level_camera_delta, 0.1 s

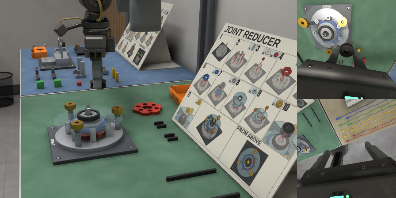R -12 28 308, 0 100 0, 16 0 -99, 110. L -127 268 875, 0 100 0, -7 0 100, 40. Base. Camera 398, 0 34 94, 100 -1 0

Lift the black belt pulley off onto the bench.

R500500500 L507500542500520500490 B500500500
